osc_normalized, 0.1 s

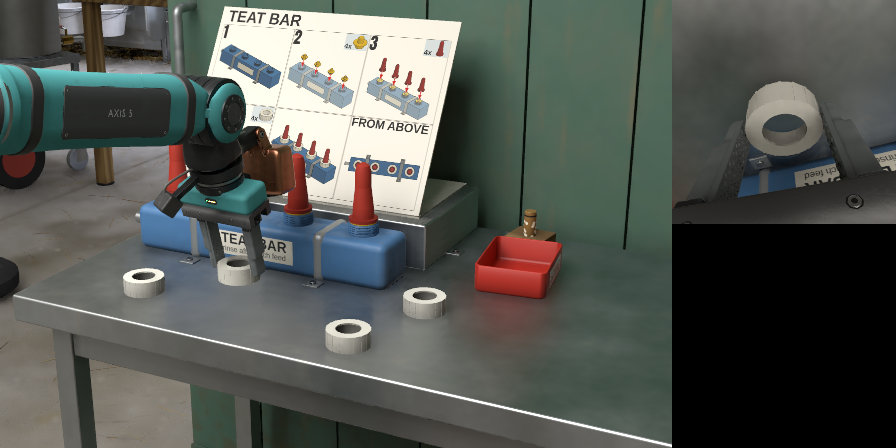R 553 26 61, 24 1 -97, -3 100 0, 55. Camera -518 -839 583, 79 52 -32, 55 -84 -1

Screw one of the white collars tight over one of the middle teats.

[0.010, -0.003, 0.106, 0.000, 0.000, 0.276, 0.14]
